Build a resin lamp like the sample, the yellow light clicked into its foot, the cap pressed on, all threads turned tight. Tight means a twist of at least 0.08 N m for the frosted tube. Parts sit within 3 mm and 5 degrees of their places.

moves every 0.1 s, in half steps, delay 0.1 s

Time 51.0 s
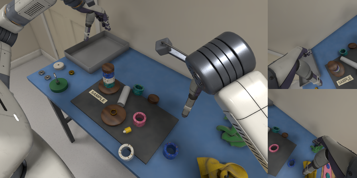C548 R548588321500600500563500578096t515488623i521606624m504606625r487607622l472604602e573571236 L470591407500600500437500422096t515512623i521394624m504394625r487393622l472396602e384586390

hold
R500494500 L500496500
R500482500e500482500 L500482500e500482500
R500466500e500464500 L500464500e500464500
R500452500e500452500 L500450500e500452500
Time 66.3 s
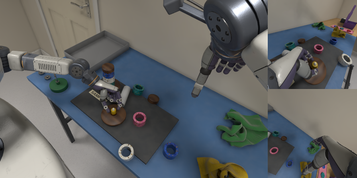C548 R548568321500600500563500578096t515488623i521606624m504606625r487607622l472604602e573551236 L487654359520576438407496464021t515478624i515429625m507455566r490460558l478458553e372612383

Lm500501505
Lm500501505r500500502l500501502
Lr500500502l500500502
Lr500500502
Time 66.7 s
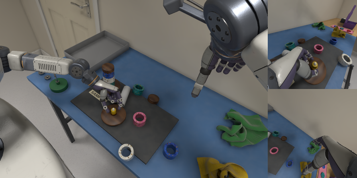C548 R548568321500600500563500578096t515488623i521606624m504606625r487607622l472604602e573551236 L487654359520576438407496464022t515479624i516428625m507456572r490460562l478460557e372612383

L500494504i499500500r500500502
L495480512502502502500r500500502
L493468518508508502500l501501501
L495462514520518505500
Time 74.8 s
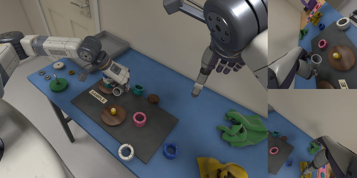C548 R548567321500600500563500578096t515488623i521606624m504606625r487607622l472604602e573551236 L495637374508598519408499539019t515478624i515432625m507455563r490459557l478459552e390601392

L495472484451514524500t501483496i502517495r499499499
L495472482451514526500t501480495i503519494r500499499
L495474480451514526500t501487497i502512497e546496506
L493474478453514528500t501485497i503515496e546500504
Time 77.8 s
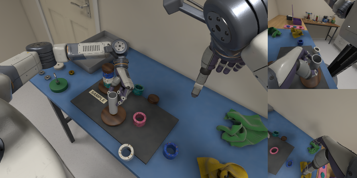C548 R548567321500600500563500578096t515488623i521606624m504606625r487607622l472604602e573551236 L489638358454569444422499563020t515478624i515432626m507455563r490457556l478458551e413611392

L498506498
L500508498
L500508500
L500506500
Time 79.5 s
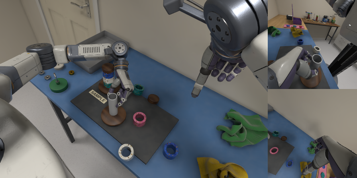C548 R548568321500600500563500578073t515488623i516605624m505547592r489545595l475553601e573551236 L489641358454569444422499563020t516478624i515432625m507455563r490457556l478458551e413612391

Rm501498493r501498486
Rm501500494r500500498l500501491
Rr500500498l500500498
Rm500500497r500500498l500500498 Lt501482496i502517495
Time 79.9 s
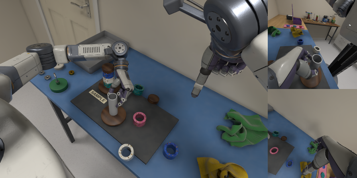C548 R548568321500600500563500578072t515488623i515605624m506544576r490540570l479539561e573551236 L489641358454569444422499563020t516478624i515432625m507455563r490457556l478458551e413612391

Rr500500498l500500499 Lt501480495i502519494
Rr500500498 Lt502478494i503521493
hold
Lt502478494
R498504506t500506502i500488502 Lt501485496i502515496
R493518524502496504500t500512502i500484502 L498500500t500496499i500504499
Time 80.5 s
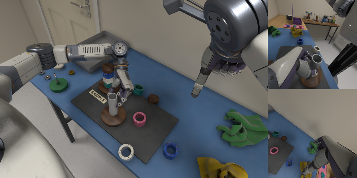C548 R548568321500600500563500578072t515488623i515605624m506544574r490540566l479539560e573551236 L489641358454569444422499563019t516478624i515432625m507455563r490457556l478458551e413612391

R486536547504492510500t500511501i500491501 L498498500t500501500i500499500
R479554573507488514500t500511500i500496500 Lt500503500i500497500
R472566591509486518500t500503500i500494500m500500499 Lt500505500i500494500m500500501
R470572599509482524500t501522501i502473499m500500497r500500498l500500498e510534554 Lt500507500i500492500m500501505r500501502l500501501
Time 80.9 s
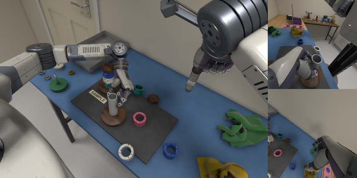C548 R545574330494600502559502581053t515500625i515592626m506543574r490540566l479539560e574554242 L489640358454569444422499563022t515480624i515430625m507455563r490457556l478458551e413612391

R470574599511480528500t500510500i500491500m500500499r500500499l500500499 L502496502t500503500m500500506r500502506l501502505
R472576599511476532500t501530496i501477497m500500498r500500498l500500498 L512486511i500497500m499500506r500502504l500502504
R474578599510474536500t500490499i499516500m500500502r500500501l500500501 L519470525500498498500m499500506r500502507l501502504
R474578601510470540500t499486500 L520448547504492496500l501501505e512466509
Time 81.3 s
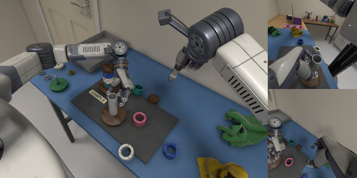C548 R538589351474596506546507589027t516518625i516574625m506543573r490540565l478539558e576563254 L489639358454569444422499563030t515485624i515422625m507456569r490459560l478460554e414611391

R474578603508470544500 L507434564508484492500m500501503r500501505l501500504e489454514
R472580601506470544500 L473430575517472489500m500500502r500500502
R472584599504470544500t500498499 L441438574525460485500r500500501
R470588595502472542500 L421448567531454485500m500500501
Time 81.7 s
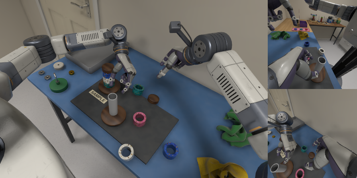C548 R533603369449586503526512596047t515505625i515589626m506544574r490540566l478539559e575580269 L492629368461573444417499556030t515484624i515422625m506456573r490460565l479461559e411604394

R470594591500474538500 L417458556533452487500
R472598583499478532500 L420464551534452489500
R475600573497480528500 L422468549532454491500
R478598555497484522500 L424468547528460495500e390462457
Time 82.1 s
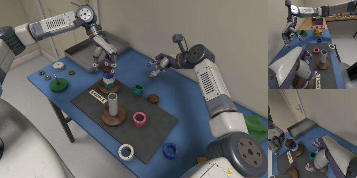C548 R526621388428568491502516599048t515504624i515590626m506544574r490540566l478539559e563599289 L477619382486587453404499526030t515484624i515422625m506456574r490460566l479461559e382596391

R482598541497488518500 L426470547526464497500
R489584526497492512500 L436474539520472499500
R491574514498494510500 L449480532514480501500
R498552504 L465486523508488502500
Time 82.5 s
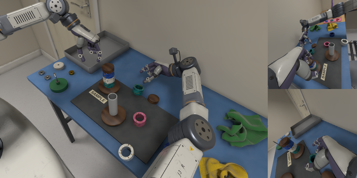C548 R520642398419555479488518598048t515504624i515590626m506544574r490540566l478539559e545607305 L461613393502596471400500496030t515484624i515422625m506456574r490460566l479461559e362590382

R498532498500500502500 L479492515506494502500
R502516498e502500500 L490496508504496500500
Re502496500
R502500500
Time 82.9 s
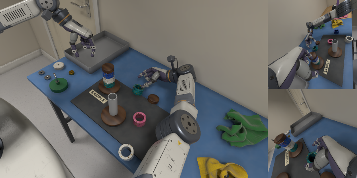C548 R519650398418552478486518597048t515504624i515590626m506544574r490540566l478539559e539608309 L456611397503597476401500489030t515484624i515422625m506456574r490460566l479461559e358588379

hold
hold
hold
hold
R498518496
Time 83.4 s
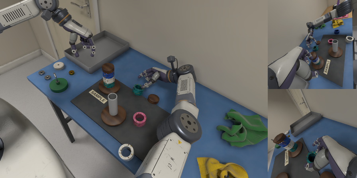C548 R520650398418553478486518597048t515504624i515590626m506544574r490540566l478539559e539608309 L456611397503597476401500489030t515484624i515422625m506456574r490460566l479461559e357588379

R494536492
R492546490
R492542492
R494532494
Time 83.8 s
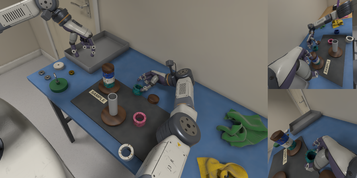C548 R519656397418553478486518597048t515504624i515590626m506544574r490540566l478539559e539611308 L456611397503597476401500489030t515484624i515422625m506456574r490460566l479461559e358588379

R496520496
R498510498
hold
hold
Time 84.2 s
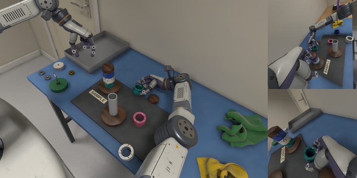C548 R518660396418553478486518597048t515504624i515590626m506544574r490540566l478539559e538614307 L456611397503597476401500489030t515484624i515422625m506456574r490460566l479461559e358588379

hold
Rt500506500i500496500
hold
Rt500506500i500496500
Rt500505500i500496500
Rt500505500i500496500
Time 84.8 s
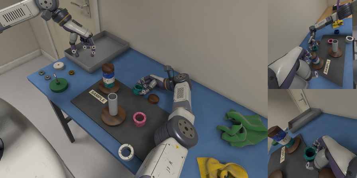C548 R518661396418553478486518597039t515511624i515585626m506544574r490540566l478539559e538614307 L456611397503597476401500489030t515484624i515422625m506456574r490460566l479461559e358588379

Ri500496500
Rt500503500i500495500
Ri500496500
Rt501511499i501488499m500500497r500501498l501500498
Rt501520497i501481497r500500497
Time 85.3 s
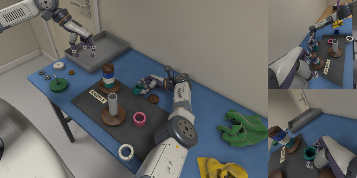C548 R518660396418553478486518597035t515513624i515582626m506544574r490540566l478539559e538614307 L456611397503597476401500489030t515484624i515422625m506456574r490460566l479461559e358588379

R500488500t502522497i502479497m500500497l501501497
R500466500t502523496i502478496m500500497r500500497
R498446494t502523496m500500497r500500497l501500498
R489438483502502498500i502478496m500500497r500500497l500500498e570488449
